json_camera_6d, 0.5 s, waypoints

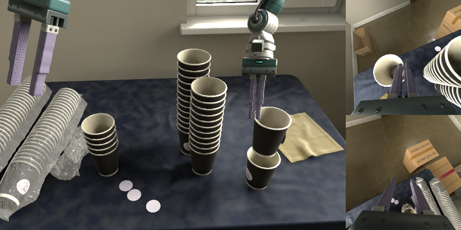R -231 -51 446, -30 93 23, -86 -36 35, 40. L 204 -1 712, -9 100 1, -96 -8 26, 5. Camera 1433, -1 -78 -63
{"right": {"position": [-0.231, -0.051, 0.446], "rotation": [-0.413, 0.098, -0.905, -0.861, -0.365, 0.354], "gripper": 0.040}, "left": {"position": [0.204, -0.001, 0.712], "rotation": [-0.263, -0.017, -0.965, -0.961, -0.084, 0.263], "gripper": 0.005}}

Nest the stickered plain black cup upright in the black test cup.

{"right": {"position": [-0.231, -0.051, 0.447], "rotation": [-0.414, 0.098, -0.905, -0.861, -0.365, 0.354], "gripper": 0.040}, "left": {"position": [0.208, 0.049, 0.753], "rotation": [-0.263, -0.016, -0.965, -0.961, -0.084, 0.264], "gripper": 0.000}}
